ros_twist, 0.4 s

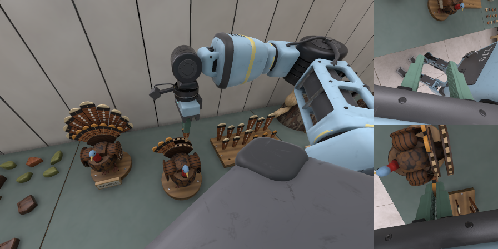R 414 -277 257, -1 0 -100, 91 -42 0, 5. L 329 257 410, 0 -70 -71, -72 -49 48, 37. Base. Head -40 42. Camera 145 -54 583, 57 -48 -66, -64 -77 0

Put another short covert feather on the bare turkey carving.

right_twist: {linear: {x: 0.030, y: 0.058, z: -0.013}, angular: {x: 0.00, y: 0.00, z: 0.00}}
right_gripper: {position: 0.000}
left_twist: {linear: {x: 0.000, y: 0.000, z: 0.000}, angular: {x: 0.00, y: 0.00, z: 0.00}}
left_gripper: {position: 0.037}
cmd_vel: {linear: {x: 0.000, y: 0.000}, angular: {z: 0.000}}
head: {pan: 0.00, tilt: 0.00}
